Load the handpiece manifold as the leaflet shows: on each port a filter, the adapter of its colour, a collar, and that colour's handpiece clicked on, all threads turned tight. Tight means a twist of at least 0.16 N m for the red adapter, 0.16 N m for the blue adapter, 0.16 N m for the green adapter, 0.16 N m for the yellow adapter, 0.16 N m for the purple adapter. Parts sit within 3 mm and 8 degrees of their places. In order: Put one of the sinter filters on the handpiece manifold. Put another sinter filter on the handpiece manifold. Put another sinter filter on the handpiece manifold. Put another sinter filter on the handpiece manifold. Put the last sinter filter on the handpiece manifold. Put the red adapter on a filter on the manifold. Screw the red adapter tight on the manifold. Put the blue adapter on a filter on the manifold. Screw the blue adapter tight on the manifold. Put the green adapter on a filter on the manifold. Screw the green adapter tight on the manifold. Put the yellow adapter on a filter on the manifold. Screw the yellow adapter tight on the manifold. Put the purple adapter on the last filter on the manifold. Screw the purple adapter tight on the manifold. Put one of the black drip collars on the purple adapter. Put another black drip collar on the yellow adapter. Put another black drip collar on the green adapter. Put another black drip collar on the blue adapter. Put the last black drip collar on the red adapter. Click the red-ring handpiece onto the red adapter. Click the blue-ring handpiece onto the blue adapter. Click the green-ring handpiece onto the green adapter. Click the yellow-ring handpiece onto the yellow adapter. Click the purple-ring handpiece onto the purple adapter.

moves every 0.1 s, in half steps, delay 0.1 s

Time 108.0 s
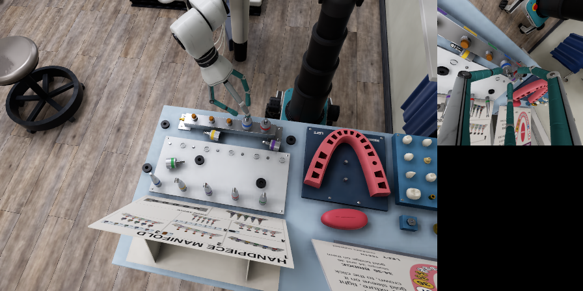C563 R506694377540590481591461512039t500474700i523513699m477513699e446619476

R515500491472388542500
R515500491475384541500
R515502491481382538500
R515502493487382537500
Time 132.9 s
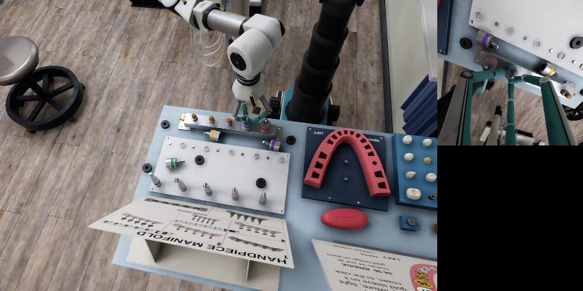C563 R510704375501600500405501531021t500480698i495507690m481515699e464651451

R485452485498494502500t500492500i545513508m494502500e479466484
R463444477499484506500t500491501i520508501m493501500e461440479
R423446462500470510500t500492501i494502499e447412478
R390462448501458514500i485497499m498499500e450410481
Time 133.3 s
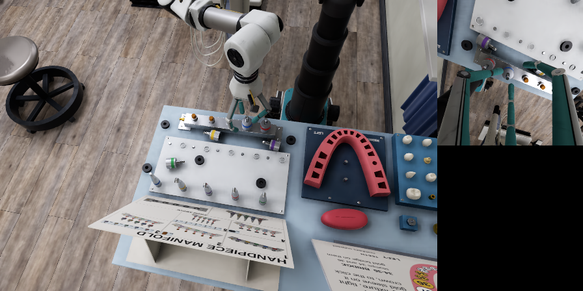C563 R507698372499600500404499528056t500473699i543519701m476516699e461646448

R369478436503450516500i486497499m499499500e462428485
R363490433503446518500
R363502433505446517500
R365518436505448517500
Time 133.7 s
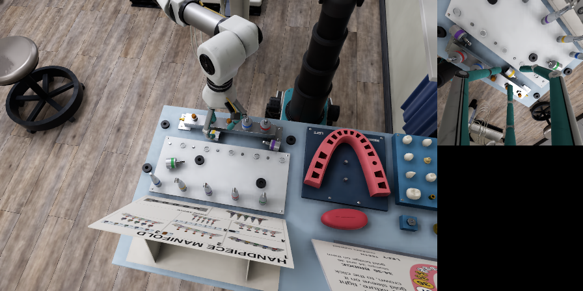C563 R485693361490600500400490500048t500470699i528515700m474515699e455633444

R372538437505450517500
R385554445505456515500
R413564460503468514500
R444558476502480510500
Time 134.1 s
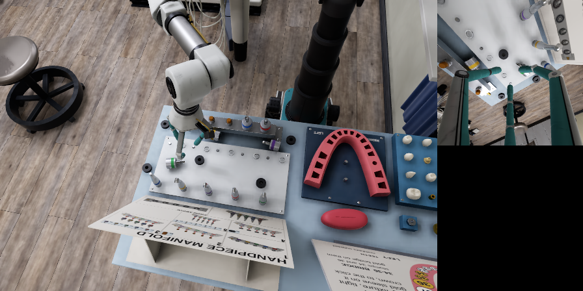C563 R461699350481598500406482470048t500470699i527515700m474515699e455631440

R474536491
hold
R502502502
hold
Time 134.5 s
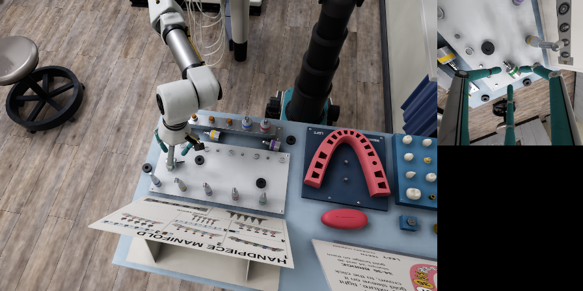C563 R452707346478597500410479462048t500470699i527515700m474515699e457633438

hold
hold
hold
R500512498
R497528496500498500500
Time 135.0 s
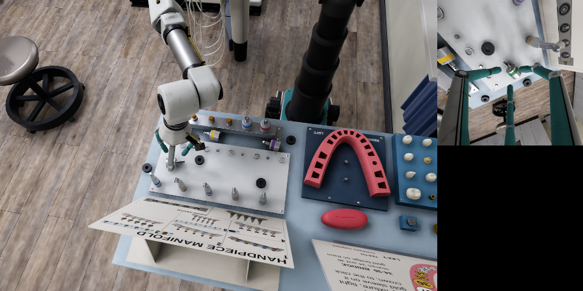C563 R453707346477597499410479462048t500470699i527515700m474515699e457633438

R497538496
R496536499e504506497
R498522500
hold
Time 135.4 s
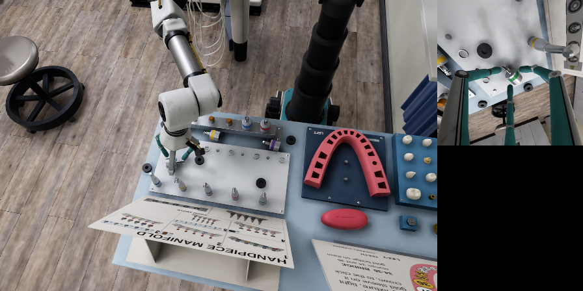C563 R452713346478597499410479461048t500470699i527515700m474515699e458635437

hold
hold
Rt500505500i494498500m505497500
Rt500511500i490495500m509495500
Rt500511500i489494500m510494500
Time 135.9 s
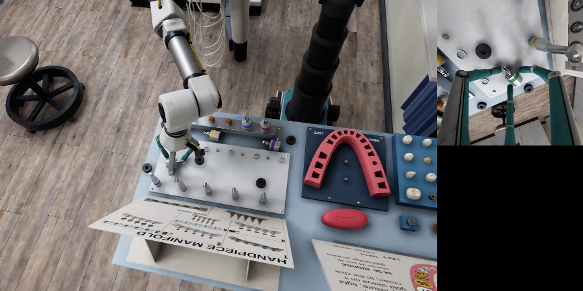C563 R451714346478597499410479461042t500473699i524514700m476514699e458634437

Rt500511500i499499500m501500500
Rt500500499i496498498m504499498
R502498502t500502498i490495496m509496497
Rt500505497i484492495m515492496
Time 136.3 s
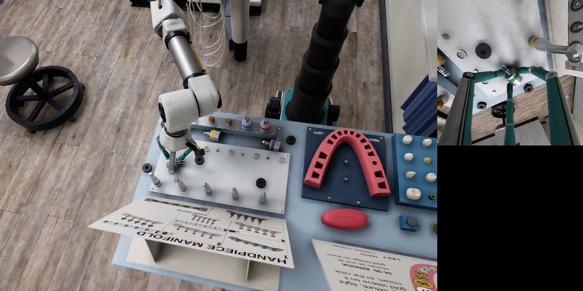C563 R451714346478597499410479461032t500482699i522512700m479511699e458634437

Rt500508498i484492495m515493496
Rt500506498
hold
hold
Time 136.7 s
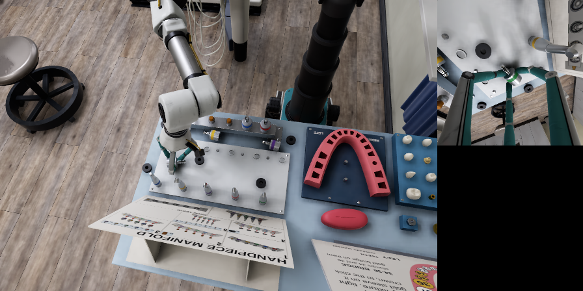C563 R451714346477597499410479461027t500484697i521510699m480508699e458634437

R504484501i484493495
R511472504498502498500
R521456516491506485500
R537452532482512471500
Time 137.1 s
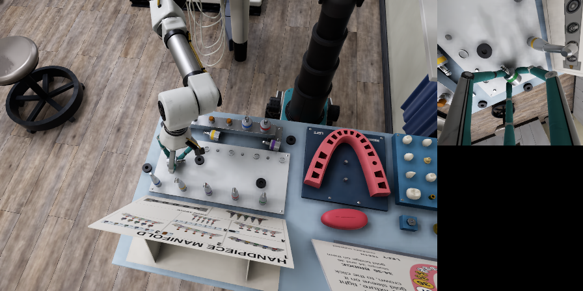C563 R452712346478598498410479462027t500484697i521510699m480508699e457634438

R548454550474520452500
R559464560470526439500
R564470565468528431500
R568474566469528426500
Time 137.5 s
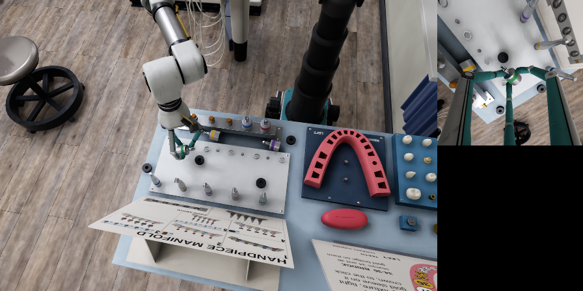C563 R462705353506599484403501475027t500484697i521510699m480508699e450629453

R570476566473528426500
R569478564477526423500
R569480562481524422500
R567482560481522422500
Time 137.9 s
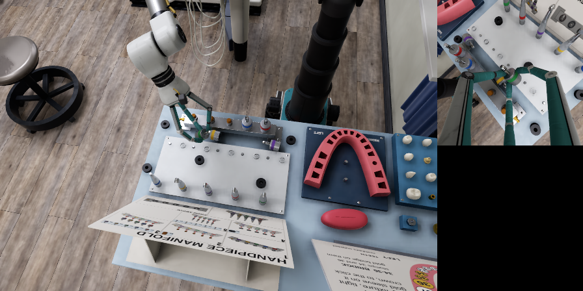C563 R477701364543583466410541487027t500484697i521510699m480508699e444615475

R564484559485520421500
R566488556487518421500
R558502548489514431500t500504499i483494495m514496496
R546520538491510445500e518574519
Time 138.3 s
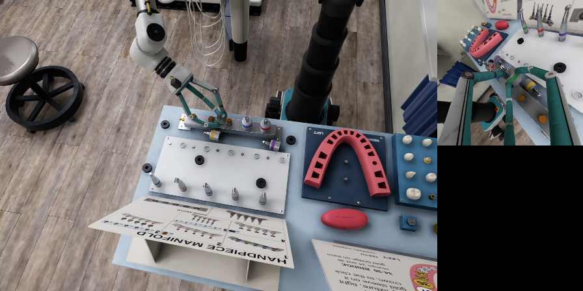C563 R489697372568557454433573491027t500484697i521510699m480508699e443605483

R529522523493506465500e520574517
R515514513
hold
R504498501500498500500m515497496
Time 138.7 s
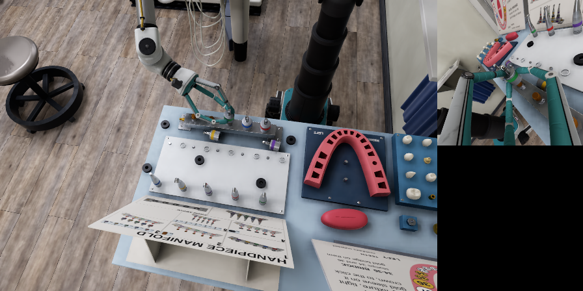C563 R496699377578535448453588490027t500484697i521510699m480508699e446615486

R504498501
hold
Ri484494495
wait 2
R501500504
R499504504e505514505
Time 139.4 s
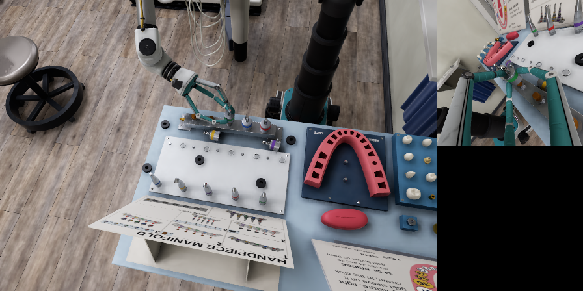C563 R496699377578536449453588490027t500484697i521510699m480509699e446615485

R499510504e508522509
R501514504e510530508
R503516504e510528508
R502514502e512532508
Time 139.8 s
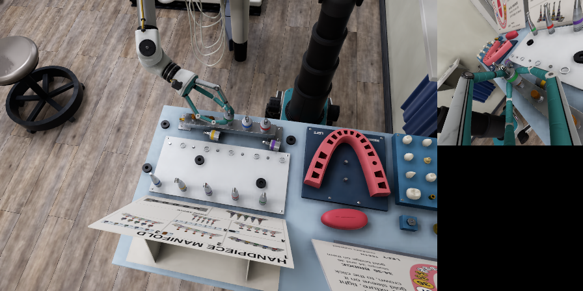C563 R495701377578536449453588490027t500484697i521510699m480509699e447618486

R502516502e511530506
R502514502e514534508
R502510502e509524504
Ri483495495
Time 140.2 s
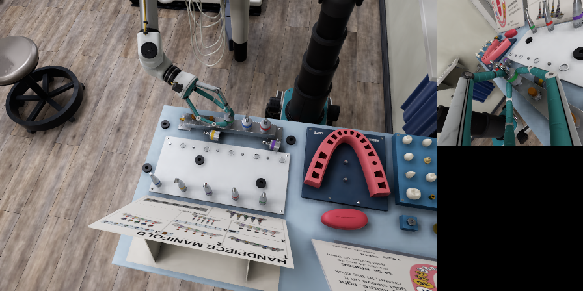C563 R495704377578535449454588490027t500484697i521510699m480508699e448623488

hold
hold
hold
Rt500502500i492497498m508499498
Rt500499500i500499500m500499500e507514505
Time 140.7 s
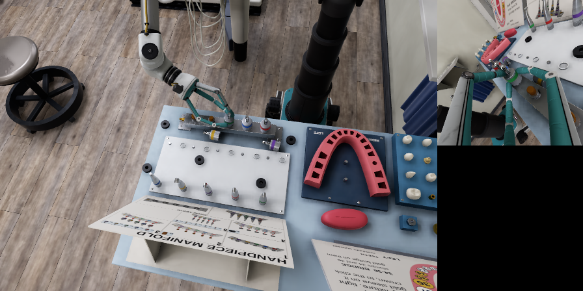C563 R495705377578536449453588490027t500484697i521510699m480508699e449624488

R502498502498500502500i501500500m499500500
Rt500498500i501501500m499501500
Rt500498500i501501500m499502500
R502496502500500500500t500497500i502501500m498502500
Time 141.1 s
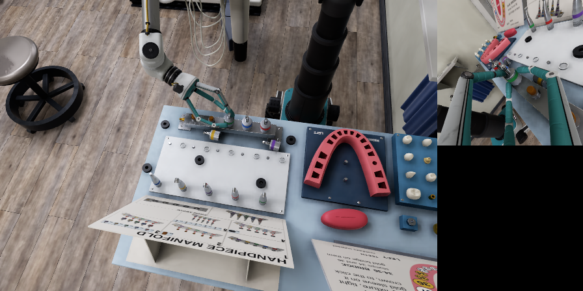C563 R495705377578536448453588490031t500483697i523511699m478509699e450625489

R495488505t500491501i505504500m495504500e501502506
R486478513502500498500t500495501i500501500m499502500e503498516
R477464527t500497501i498500500m501501500e502486530
R472452536496498503500t500500501m503500500e504478542
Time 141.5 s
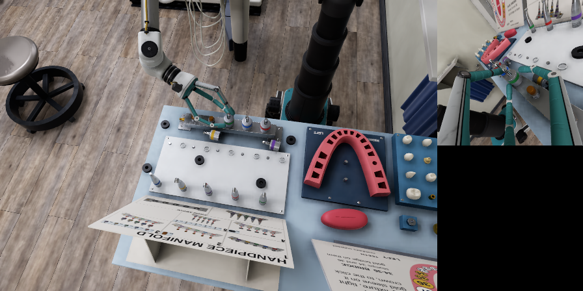C563 R494704378578536449453588490042t500475698i526514700m474512699e450625490

R478450535478486525500t500499501i498500500e513492555
R485454527456472547500m501501500e517498556
R495466515438460567500t500499500
R503474504429450577500
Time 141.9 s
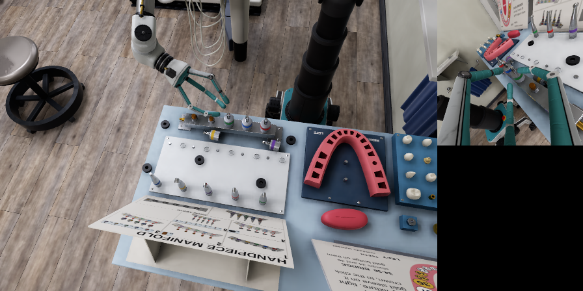C563 R490696384577540450444580477039t500475699i523513699m477513699e451621498

R509484494428442579500
R511488492430438579500
R510490490431434576500e500502500
R511490492433430574500e497498496
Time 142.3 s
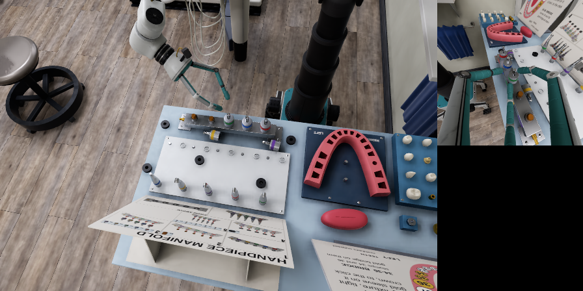C563 R490694384571554454434528431039t500474699i523513699m478513699e452621502

R511490492435426574500e494494491
R511490492439422573500e493492487
R513492491440418571500e488484482
R513492491444416568500
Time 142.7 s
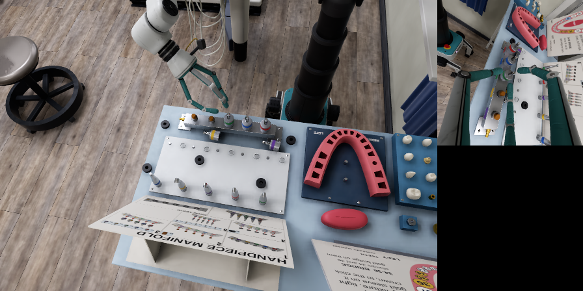C563 R490694383562567459471471409039t500474699i523513699m478513699e451620500

R513494491447412565500
R512494489449410565500
R512494489453406562500e475448456
R513494491457402561500e474440452
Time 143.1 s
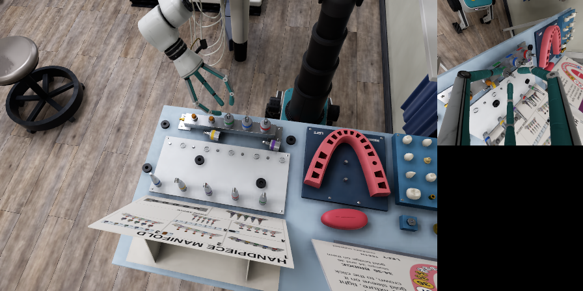C563 R491694381552578466536443426039t500474699i523513699m478513699e448615495

R511494492460400559500e484470458
R513496491464400554500e497518466
R512496489469398551500e506556470
R514498489471394550500
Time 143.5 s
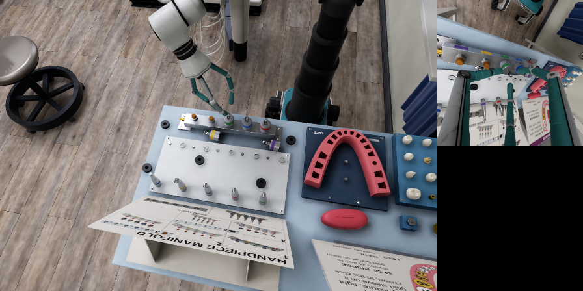C563 R492694380541587473586454479039t500474699i523513699m478513699e445610487

R514498489475392548500
R515500491479388547500
R515500491482386544500
R515500491486384542500
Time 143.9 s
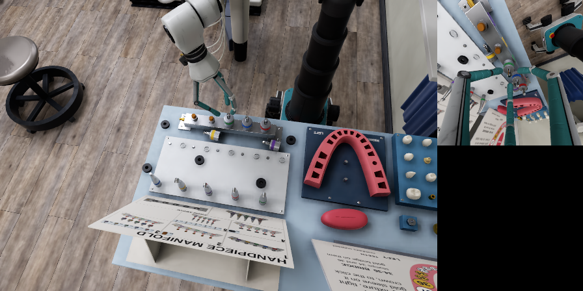C563 R493694379530593481590478537039t500474699i523513699m478513699e447621480

R514502489491384538500
R512504489495384536500
R512504489498382533500
R513506491502382530500
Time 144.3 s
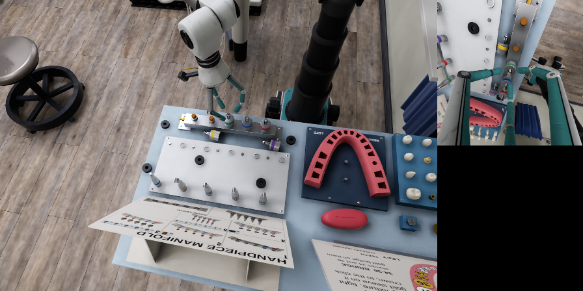C563 R494695377515598491538503593039t500474699i523513699m478513699e449629469

R513514493505394526500
R511524494506412519500
R507520497506444511500
R504510499
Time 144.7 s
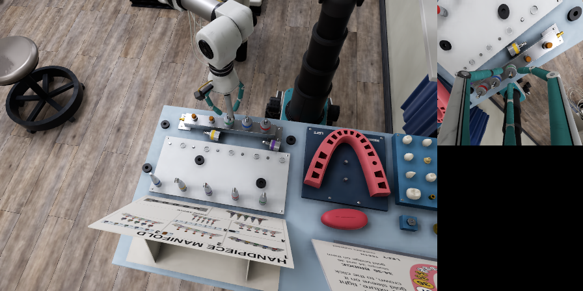C563 R495698376502600499473502596039t500474699i523513699m478513699e452633458

hold
hold
hold
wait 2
R502506502
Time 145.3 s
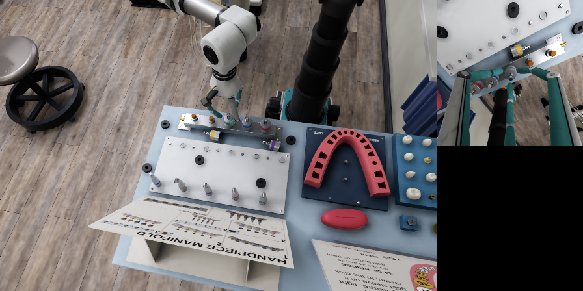C563 R495700376500600500461500592039t500474699i523513699m478513699e453634457

R502516502e504510509
R502524502
R502522502t500502500i498499500m502499500
R504514501498502502500t500504500i496497500m504498500
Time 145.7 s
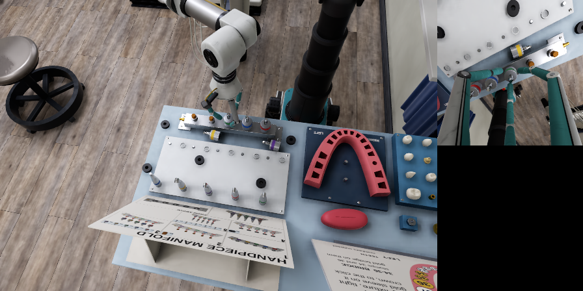C563 R495702376500600500462500592039t500474699i523513699m478513699e453636457

Rt500504500i496497500
Rt500504500i496498500m504498500
R503498504500502500500t500504500i495498500m499500500
Rt500504500i499500500m499500500
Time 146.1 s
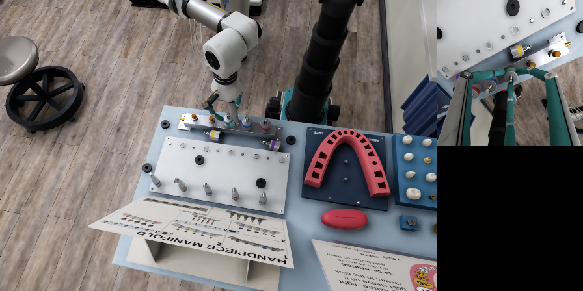C563 R495704376500600500463500593030t500479699i519511700m481512700e454637457

R502498502t500504500
Rt500503499i494497498m506497499
Rt500509497i485492495m514492496
Rt500510496i482490494m516491495
R502498502500508500500i483491494m514492495
R502498502500548500500t500510497
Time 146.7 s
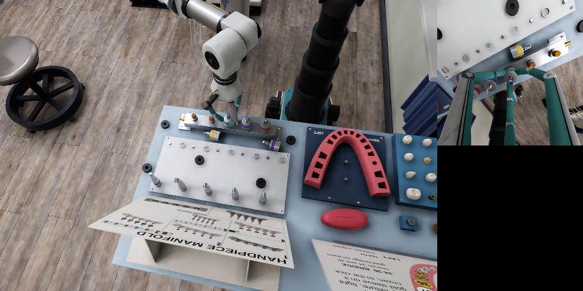C563 R495704376500600500463500593026t500482699i518509699m481510699e454637457

R502498502500594500500i484493495
R502498502500626500500
R502498502500638500500e518534511
R502498502500640500500
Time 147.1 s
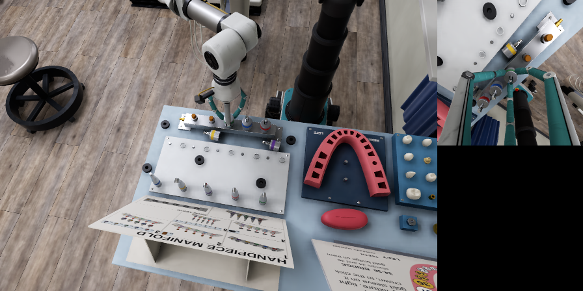C563 R495704376500600500508500600026t500482699i518508699m482511699e455639458

R502498502500642500500t500511496i480493493m515491494e514526509
R502498502500642500500t500513496i478492493m517490494e508516509
R502498502500642500500t500515495i476491491m519488493e502504508
R502498502500642500500e501504506
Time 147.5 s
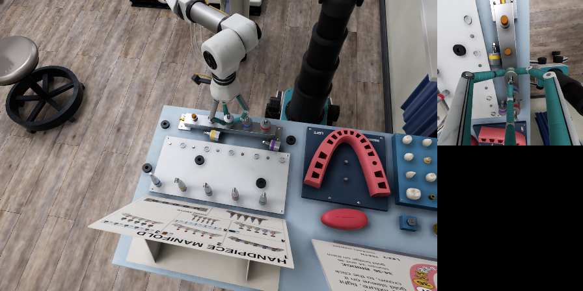C563 R494705376500600500574500567026t500483698i518508699m482511699e458645459

R504498501500642500500e495494505
R504498501500642500500
R504496501500642500500e497494505
R504498501500642500500e499500506
